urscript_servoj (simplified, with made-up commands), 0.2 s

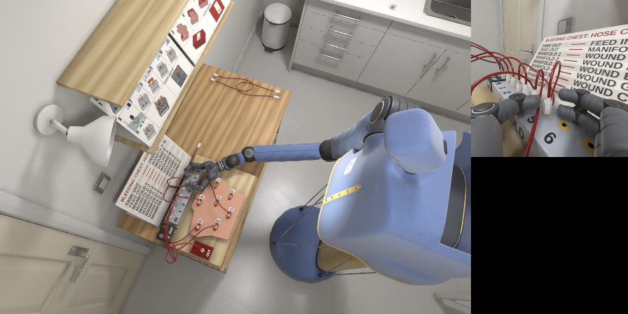R joints 6 11 -24 88 -21 4 99, 815 77 908, 71 70 -3, 70 -71 5, 27, tips 0 -26 159, 15 23 160, -15 24 160. Torso joints 915. Base. Camera 389 439 2438, 14 -35 -93, -93 -37 0
servoj([0.1087, 0.1967, -0.4174, 1.5297, -0.3733, 0.0692, 1.7210])
rq_move(210)
set_thumb([0.000, -0.026, 0.159])
set_index([0.015, 0.023, 0.160])
set_middle([-0.015, 0.024, 0.160])
set_torso([0.915])
set_base([0.000, 0.000, 0.0000])

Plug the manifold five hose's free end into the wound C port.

servoj([0.0826, 0.2171, -0.4049, 1.5780, -0.3798, 0.0570, 1.7350])
rq_move(211)
set_thumb([0.000, -0.026, 0.158])
set_index([0.015, 0.024, 0.160])
set_middle([-0.015, 0.023, 0.160])
set_base([0.000, 0.000, 0.0001])
